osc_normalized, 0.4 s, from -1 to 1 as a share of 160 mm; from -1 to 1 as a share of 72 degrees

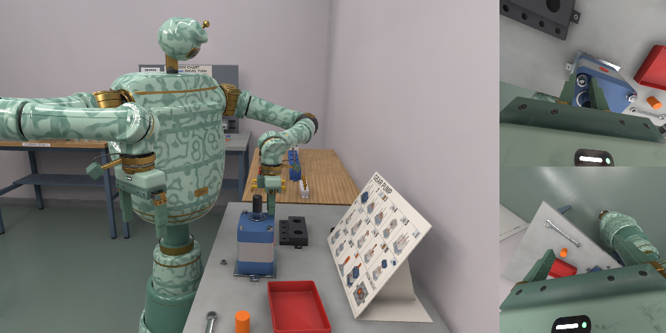R 352 -354 293, 1 0 -100, -100 0 -1, 110. L 340 120 167, 0 0 -100, 69 -73 0, 26. Base. Camera 960 -741 621, -61 74 -28, 77 64 0

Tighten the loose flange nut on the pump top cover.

[0.000, 0.000, 0.000, 0.000, 0.000, 0.000, -1.00, 0.003, -0.001, 0.004, 0.001, 0.000, 0.005, 1.00, 0.000, 0.000, 0.000]
